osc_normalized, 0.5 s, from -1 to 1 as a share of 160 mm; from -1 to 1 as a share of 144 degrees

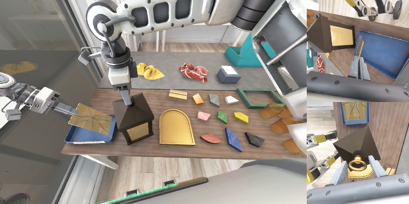R 381 24 1077, 0 0 -100, 100 -1 0, 58. L 421 267 976, -11 -64 -76, 13 75 -65, 2. Base. Head -11 50. Camera 115 -15 1340, 62 -13 -77, -20 -98 0

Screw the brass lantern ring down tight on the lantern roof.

[0.000, -0.003, -0.002, 0.000, 0.000, 0.349, 1.00, 0.000, 0.000, 0.000, 0.000, 0.000, 0.000, 1.00, 0.000, 0.000, 0.000, 0.000, 0.000]
